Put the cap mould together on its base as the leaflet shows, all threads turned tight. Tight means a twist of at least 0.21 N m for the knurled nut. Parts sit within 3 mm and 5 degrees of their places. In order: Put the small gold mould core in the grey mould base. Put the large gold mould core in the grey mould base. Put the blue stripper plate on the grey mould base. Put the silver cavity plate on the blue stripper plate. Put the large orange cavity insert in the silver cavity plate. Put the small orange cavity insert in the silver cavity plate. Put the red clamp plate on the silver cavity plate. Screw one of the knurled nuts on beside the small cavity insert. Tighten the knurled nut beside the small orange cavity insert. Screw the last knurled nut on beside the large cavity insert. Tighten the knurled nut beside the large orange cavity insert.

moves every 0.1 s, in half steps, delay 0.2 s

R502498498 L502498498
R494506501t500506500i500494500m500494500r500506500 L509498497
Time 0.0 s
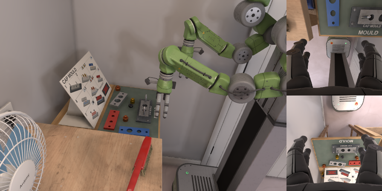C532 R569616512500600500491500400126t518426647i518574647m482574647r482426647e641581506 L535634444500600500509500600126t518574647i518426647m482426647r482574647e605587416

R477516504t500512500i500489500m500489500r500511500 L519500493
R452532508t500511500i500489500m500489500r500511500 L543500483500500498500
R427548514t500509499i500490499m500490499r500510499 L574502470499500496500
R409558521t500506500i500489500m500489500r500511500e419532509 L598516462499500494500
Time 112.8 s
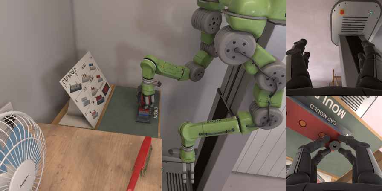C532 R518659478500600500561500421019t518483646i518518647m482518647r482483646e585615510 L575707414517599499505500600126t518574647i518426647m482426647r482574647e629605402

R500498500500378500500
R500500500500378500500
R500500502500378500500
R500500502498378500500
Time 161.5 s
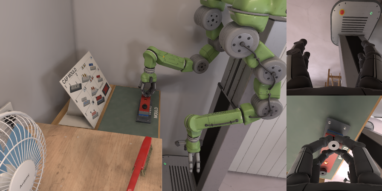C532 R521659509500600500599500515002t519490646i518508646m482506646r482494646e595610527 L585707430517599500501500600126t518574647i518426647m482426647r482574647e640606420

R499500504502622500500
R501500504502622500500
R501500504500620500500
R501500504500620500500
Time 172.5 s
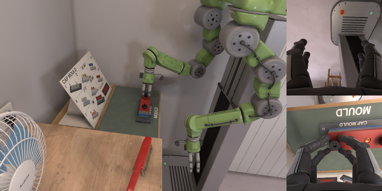C532 R521659510500600500497500400019t519483647i518518647m482518646r482482646e593617527 L585707430517599500501500600126t518574647i518426647m482426647r482574647e640606420

R502500500500378502500
R502500500500378502500
R500500500500378500500
R498500502500378500500
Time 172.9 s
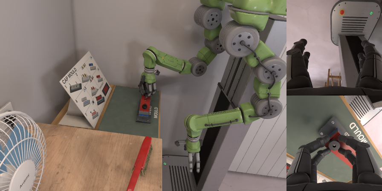C532 R521659510500600500577500436019t519483647i518518647m482518646r482482646e594614527 L585707430517599500501500600126t518574647i518426647m482426647r482574647e640606420

R500500500500378500500
R500498500500378500500
R500498500500378502500
R500500502500378502500
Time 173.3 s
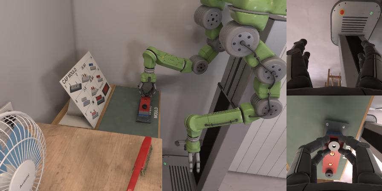C532 R521659510500600500598500519019t519483647i518517647m482518646r482482646e594610527 L585707430517599500501500600126t518574647i518426647m482426647r482574647e640606420

R502500500500378500500
R500500500500378500500
R500500500500378500500e506454501 Le500502500
R500500500500378500500e504466501
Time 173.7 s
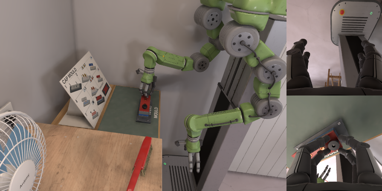C532 R521659510500600500546500589019t519483647i518517647m482518646r482482646e595606528 L585707430517599500501500600126t518574647i518426647m482426647r482574647e640606420

R500498500500386500500
R500500502500428500500
R500498502500472500500
R500500500
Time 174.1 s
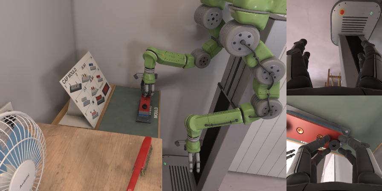C532 R521659510500600500462500592019t519483647i518517647m482518646r482482646e595601528 L586707430517599500501500600126t518574647i518426647m482426647r482574647e640606420

hold
Rt500503500i500497500m500498500r500502500
R500500500498504500500t500505500i500495500m500495500r500504500
R500500500498508502500t500505500i500495500r500504500
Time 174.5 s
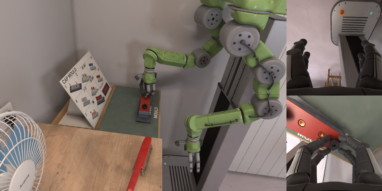C532 R521659510500600500450500587019t519483647i518517647m482518646r482482646e595600528 L585707430517599500501500600126t518574647i518426647m482426647r482574647e640606420

R500500500500514502500t500505500i500495500m500495500r500505500
R502500500500518500500t500499500i500495500m500495500r500505500
R500500500500528498500t500499500i500495500m500495500r500505500
R500500502500544500500i500500499m500495500r500505500
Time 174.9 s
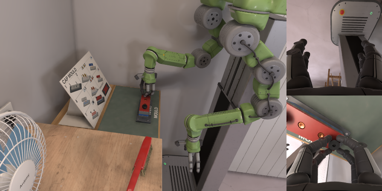C532 R521659510499600500457500590009t519488647i518512647m482512646r482487646e596601528 L585707430517599500501500600126t518574647i518426647m482426647r482574647e640606420

R500500502500574500500m500498500r500505500
R502500500500602500500i500502500m500500499r500505500
R500500500500616500500t500503499i500496499m500496498r500504498
R500500500500620500500t500508497i500489496m500489495r500509495
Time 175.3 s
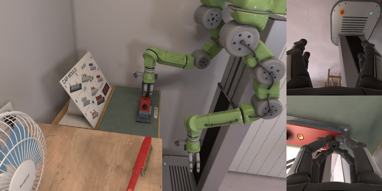C532 R521659510500600500498500600009t519486647i518511646m482510647r482491647e595602528 L585707430517599500501500600126t518574647i518426647m482426647r482574647e640606420

R498502502500622500500t500513495i500482493m500484493r500512493
R498500502500620500500t500512495i500483493m500484493r500515493
R498500502500620500500r500514493
R498500502500620500500
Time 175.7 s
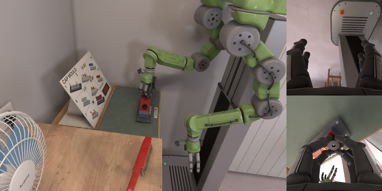C532 R521659510500600500576500565002t519490646i518508646m482505645r482494645e595606528 L586707430517599500501500600126t518574647i518426647m482426647r482574647e640606420

R498498502500622500500t499509496i500486493
R497498504500622500500
R497500504500620500500
R497500506500620500500
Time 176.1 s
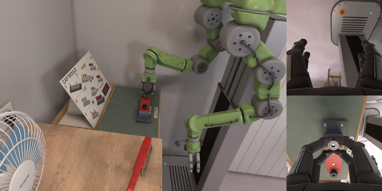C532 R521659509500600500598500483001t519490646i518507646m482504645r482495645e595610528 L586707430517599500501500600126t518574647i518426647m482426647r482574647e640606420

R499498506498622500500
R501498506498622500500
R501500506500620498500
R501500506500620498500
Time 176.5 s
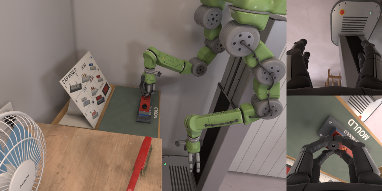C532 R521659509500600499549500413001t519490646i518508646m482504645r482496645e594614527 L585707429517599500501500600126t518574647i518426647m482426647r482574647e640606420

R503498505500622500500
R503498505500620500500
R503500505500620500500
R504498503500622500500
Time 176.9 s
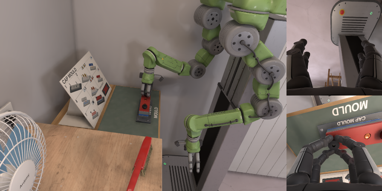C532 R520659509500600500464499407001t519491645i518508646m482504645r482496645e592618527 L585707430517599500501500600126t518574647i518426647m482426647r482574647e640606420

R506498503500622498500
R504498503500620498500e500502500 Le500502500
R504498501500620500500
R506498501500622500500
